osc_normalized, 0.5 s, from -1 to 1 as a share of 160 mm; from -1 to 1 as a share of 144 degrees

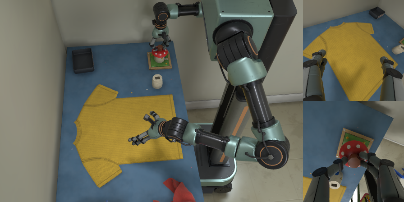R 272 -296 109, 0 0 -100, -89 -46 0, 27, tips 0 -22 145, 12 22 146, -12 22 146. L 360 241 187, 54 -45 -71, -54 -83 12, 126, tips 0 75 145, 12 -74 147, -12 -74 147. Base. Camera 348 899 1321, -2 -57 -82, -100 1 1

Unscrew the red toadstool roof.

[0.001, 0.000, -0.005, 0.000, 0.000, 0.000, 0.99, 0.000, 0.129, -0.064, 0.000, -0.089, -0.037, 0.000, -0.097, -0.041, 0.000, 0.000, 0.000, 0.000, 0.000, 0.000, -1.00, 0.000, 0.000, 0.000, 0.000, 0.000, 0.000, 0.000, 0.000, 0.000, 0.000, 0.000, 0.000]
